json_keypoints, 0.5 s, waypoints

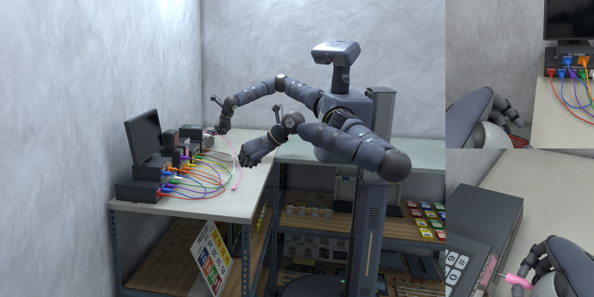R 616 -391 99, 52 20 -83, -14 -94 -31, 2, tips 19 34 107, 19 57 108, 7 45 64, -10 43 57, -22 41 52. L 399 360 204, 17 -47 -86, -94 -34 0, 15, tips 15 -26 124, 15 -68 126, 6 -43 74, -10 -40 66, -22 -40 59. Base. Camera 358 1631 636, 10 -95 -29, -99 -10 0
{"right": {"points": [554.4, -415.1, 199.0, 617.9, -380.7, 102.5, 614.8, -401.4, 95.6], "thumb": [18.6, 33.7, 106.6], "index": [18.8, 56.7, 108.0], "middle": [6.7, 44.9, 63.8], "ring": [-9.9, 42.7, 56.8], "little": [-22.0, 41.3, 51.5]}, "left": {"points": [378.3, 416.9, 307.4, 382.4, 354.4, 203.6, 415.5, 366.3, 203.6], "thumb": [14.6, -25.7, 124.3], "index": [15.0, -68.4, 125.7], "middle": [6.4, -43.4, 74.3], "ring": [-9.6, -39.8, 66.4], "little": [-21.6, -39.6, 59.2]}, "base": [0.0, 0.0, 0.000]}

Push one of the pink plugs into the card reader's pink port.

{"right": {"points": [564.3, -416.5, 199.9, 627.4, -383.3, 102.9, 624.8, -402.2, 96.8], "thumb": [19.1, 37.2, 105.3], "index": [19.5, 52.4, 105.7], "middle": [6.7, 44.9, 64.9], "ring": [-10.0, 43.0, 56.9], "little": [-21.5, 41.5, 52.1]}, "left": {"points": [378.6, 416.9, 307.3, 382.8, 354.4, 203.5, 415.7, 366.3, 203.6], "thumb": [14.8, -25.7, 124.3], "index": [14.8, -68.4, 124.9], "middle": [6.4, -43.3, 73.9], "ring": [-9.6, -40.2, 65.9], "little": [-21.2, -39.5, 58.6]}}
